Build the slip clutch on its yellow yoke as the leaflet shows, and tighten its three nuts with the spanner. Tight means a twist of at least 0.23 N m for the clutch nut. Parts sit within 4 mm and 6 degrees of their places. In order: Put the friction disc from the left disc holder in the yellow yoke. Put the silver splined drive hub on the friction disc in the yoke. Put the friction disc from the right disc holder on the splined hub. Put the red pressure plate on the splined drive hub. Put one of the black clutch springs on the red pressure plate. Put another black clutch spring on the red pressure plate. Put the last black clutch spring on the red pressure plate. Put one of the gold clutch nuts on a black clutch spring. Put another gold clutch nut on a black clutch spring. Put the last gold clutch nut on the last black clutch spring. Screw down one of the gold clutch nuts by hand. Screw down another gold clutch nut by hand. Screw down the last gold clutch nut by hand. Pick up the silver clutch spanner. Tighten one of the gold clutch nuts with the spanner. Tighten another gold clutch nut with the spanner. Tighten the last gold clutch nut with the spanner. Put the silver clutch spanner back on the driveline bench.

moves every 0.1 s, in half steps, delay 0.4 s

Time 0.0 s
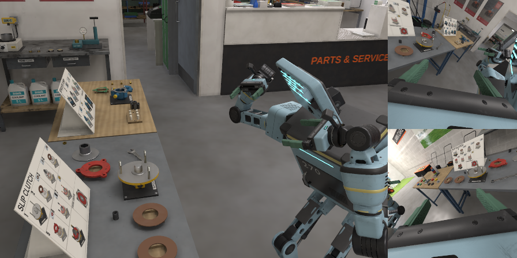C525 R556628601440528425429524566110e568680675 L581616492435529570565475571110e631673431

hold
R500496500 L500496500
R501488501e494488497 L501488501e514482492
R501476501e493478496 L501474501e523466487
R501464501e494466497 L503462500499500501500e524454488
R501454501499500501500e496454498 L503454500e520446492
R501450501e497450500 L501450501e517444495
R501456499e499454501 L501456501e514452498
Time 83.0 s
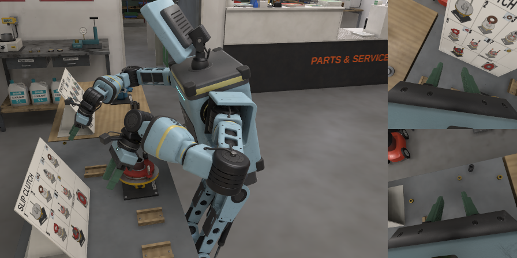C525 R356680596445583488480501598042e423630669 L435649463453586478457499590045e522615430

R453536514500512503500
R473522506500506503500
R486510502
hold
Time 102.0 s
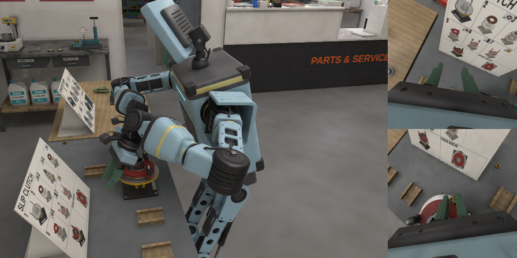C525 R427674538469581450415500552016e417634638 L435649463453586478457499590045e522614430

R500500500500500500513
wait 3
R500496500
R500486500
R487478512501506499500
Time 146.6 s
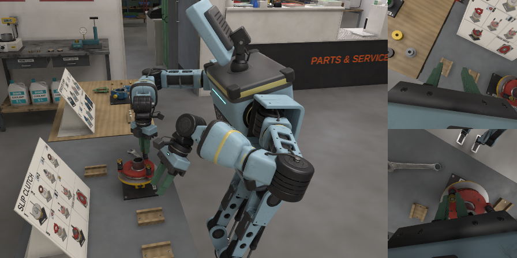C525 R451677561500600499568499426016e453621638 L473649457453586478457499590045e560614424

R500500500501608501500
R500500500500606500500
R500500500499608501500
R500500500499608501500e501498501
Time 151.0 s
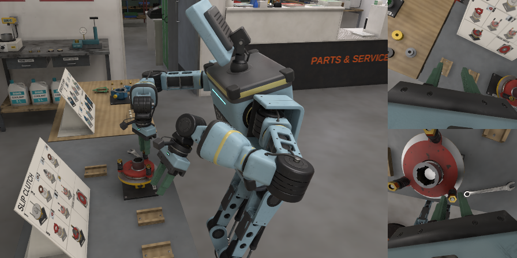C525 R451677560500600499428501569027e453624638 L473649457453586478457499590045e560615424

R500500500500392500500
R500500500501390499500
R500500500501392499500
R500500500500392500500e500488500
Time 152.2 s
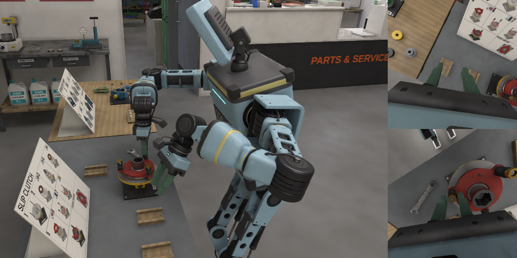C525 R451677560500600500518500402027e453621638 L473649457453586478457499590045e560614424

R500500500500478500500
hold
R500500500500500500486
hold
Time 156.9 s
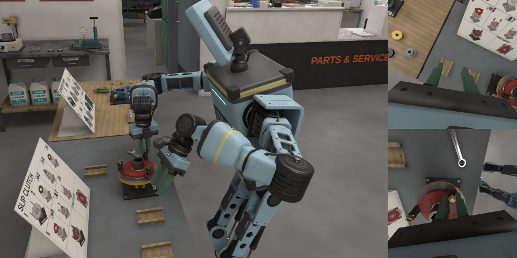C525 R451677561500600500588500548016e453627638 L473649457453586478457499590045e560615424

R500488500
R499478499500496500500
R495476494500470500500
R490480490500440500500
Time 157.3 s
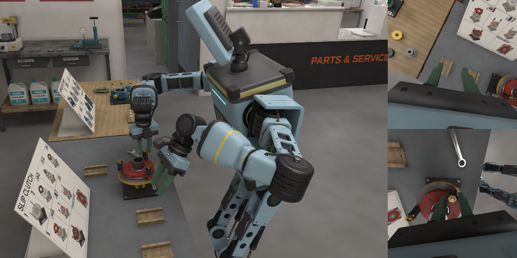C525 R451677561500600500588500548028e453627638 L473649457453586478457499590045e560615424

R485482487500424500500
R483486485500416500500
R483492485500410500500
R484494483500406500500
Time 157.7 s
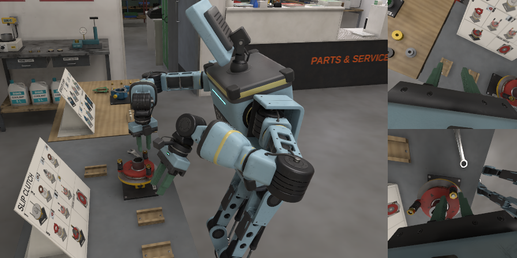C525 R450673559500600500575500566028e453625636 L473649457453586478457499590045e560615424

R482494481500402500500
R481494482500398500500
R481496482500394500500
R481498482500392500500
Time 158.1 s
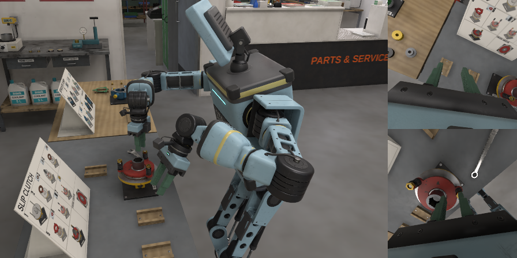C525 R446670556500600500519500598028e453623633 L473649457453586478457499590045e560615424

R481498482500390500500
R481498482500392500500
R481498482500390500500
R481500482500390500500
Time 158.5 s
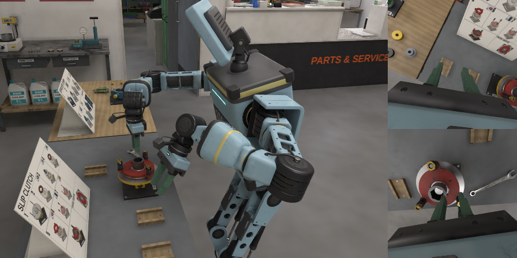C525 R442670553500600500453500588028e453622630 L473649457453586478457499590045e560615424

R481500482500390500500
R481502482500394500500
R481502482500396500500
R481502482500398500500
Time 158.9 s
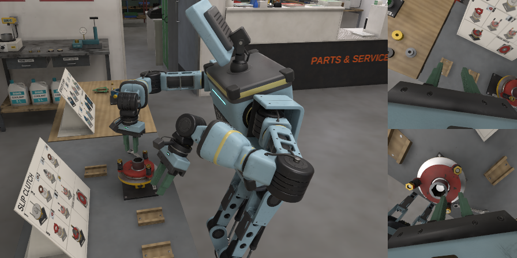C525 R438669549500600500401500516028e453621624 L473649457453586478457499590045e560615424

R482504481500400500500
R481506482500404500500
R481506482500410500500
R481506482500418500500
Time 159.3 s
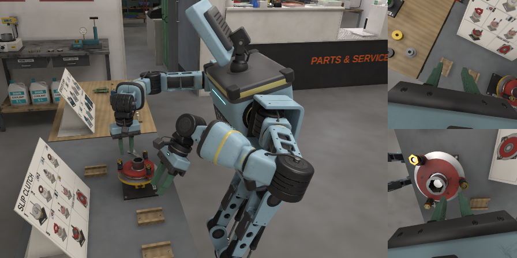C525 R434670545500600500418500443028e453620619 L473649457453586478457499590045e560615424

R486506485500434500500
R490506490500454500500
R493504493500470500500
R496502496500484500500
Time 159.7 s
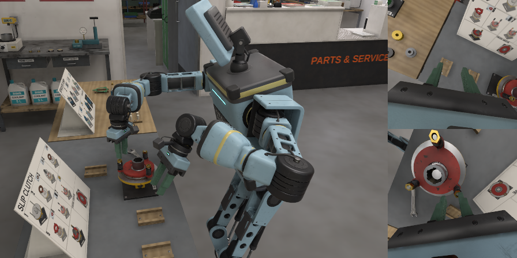C525 R430671541500600499465499406028e454620616 L473649457453586478457499590045e560615424

R499500499500494500500
R500500500
hold
hold
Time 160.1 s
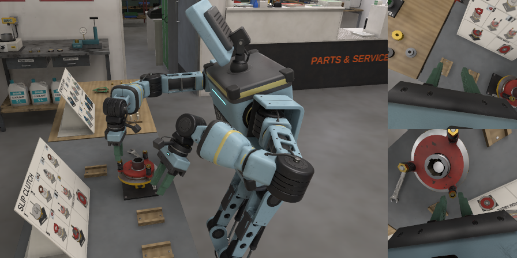C525 R428672539500600499496499400028e455620612 L473649457453586478457499590045e560615424

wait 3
R500508500500502500500
R501514501500504500500
R501518501500504500500
R501514501500504500500
R501510499
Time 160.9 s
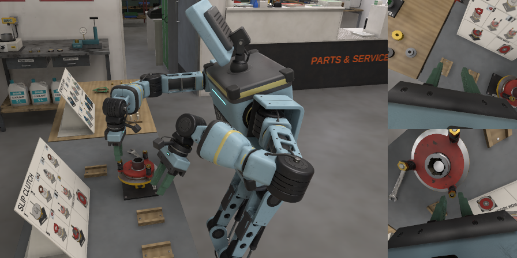C525 R428672539500600499496499400028e455620612 L473649457453586478457499590045e560615424

R501506499
hold
hold
R500500500500500500485
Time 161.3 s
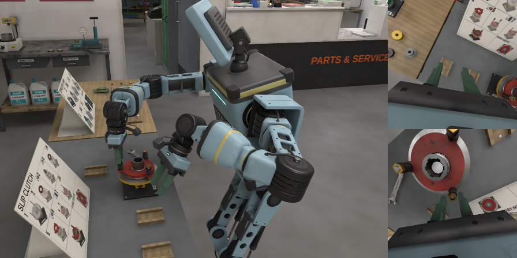C525 R428675539500600499494499400028e455622612 L473649457453586478457499590045e560615424

hold
hold
hold
R499500501500508500500
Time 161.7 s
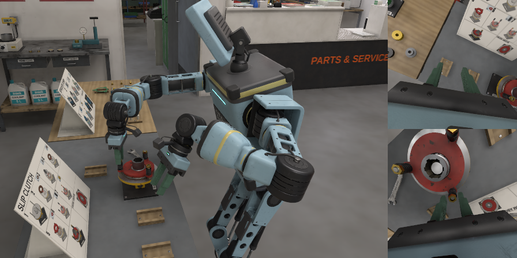C525 R428676539500600499494499400023e455622612 L473649457453586478457499590045e560615424

R500500500500546500500
R500500500500586500500
R500500500500606500500
R500500500500610500500
R499500501499610501500
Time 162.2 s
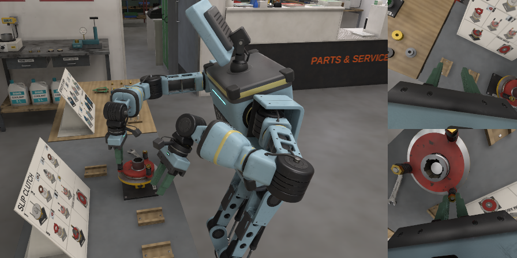C525 R428676539500600499487499401017e455622612 L473649457453586478457499590045e560615424

R499500501499608501500
R500500500500608500500
R500500500500610500500
R500500500500610500500
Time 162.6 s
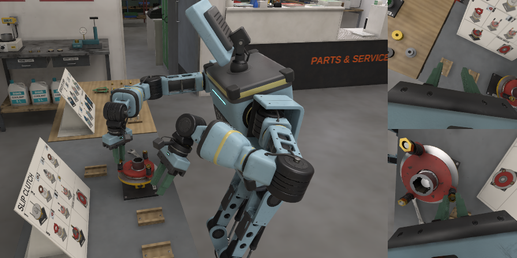C525 R428676539500600500428500431017e455623612 L473649457453586478457499590045e560615424

R500500500500608500500
R500500500500608503500
R500500500500612503500
R500500500500610500500
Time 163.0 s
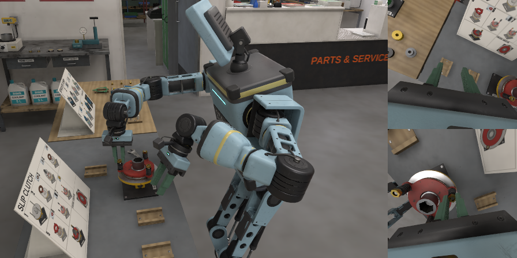C525 R428676539500600499400500506017e455624612 L473649457453586478457499590045e560615424

R500500500500610500500
R500500500500610500500
R500500500500610500500
R500500500499610501500
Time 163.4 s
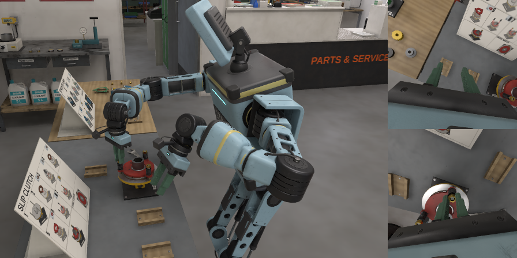C525 R428676539500600499436500577017e455624612 L473649457453586478457499590045e560615424

R500500500499612501500
R500500500500610500500
R500500500500608500500
R500500500500608500500
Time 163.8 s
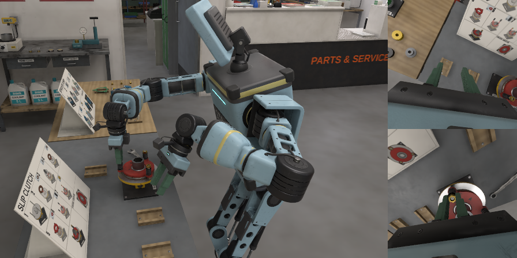C525 R428676539500600500523500597016e455626612 L473649457453586478457499590045e560615424

R500500500500602500500
R500500500499566501500
hold
R500500500500504500500
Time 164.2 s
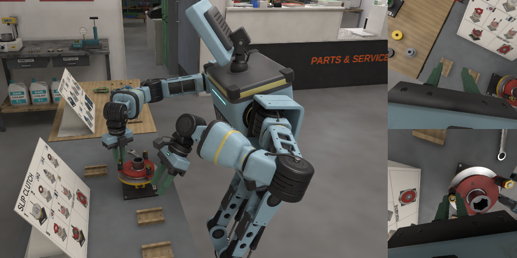C525 R428676539500600500587500550016e455627612 L473649457453586478457499590045e560615424

hold
hold
R500500500500500500511
hold
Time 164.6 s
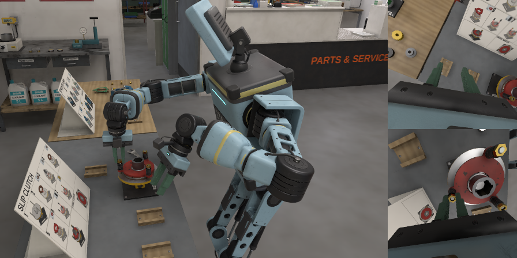C525 R428676539500600499599500513016e455628612 L473649457453586478457499590045e560615424

hold
hold
R500500500500492500500
R500500500500454500500
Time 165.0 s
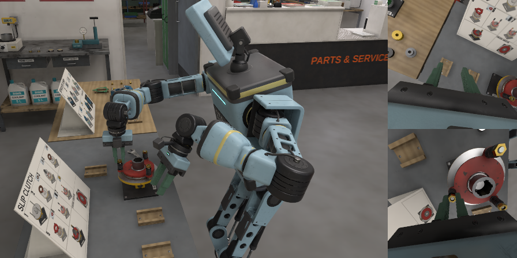C525 R428676539500600499599500513018e455628612 L473649457453586478457499590045e560615424

R500500500500414500500
R500500500501396499500
R500500500501394499500
R500500500500392500500
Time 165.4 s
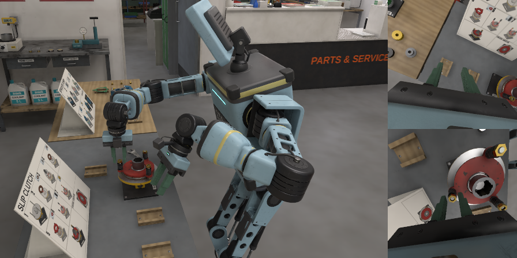C525 R428676539500600499599500515027e455628612 L473649457453586478457499590045e560615424

R500500500500392500500
R500500500500392500500
R500500500500392500500
R500500500500394500500
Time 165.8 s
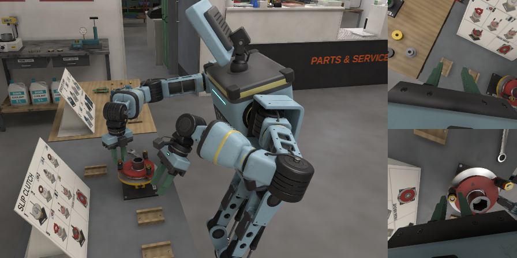C525 R428676539500600500558500582027e455626612 L473649457453586478457499590045e560615424

R500500500500392500500
R500500500500390500500
R500500500501392499500
R500500500501394499500
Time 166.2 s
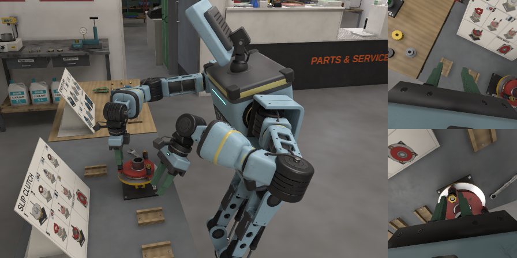C525 R428676539500600499482501598027e455625612 L473649457453586478457499590045e560615424

R500500500500394500500
R500500500500392500500
R499500501500390500500
R500500500500392500500
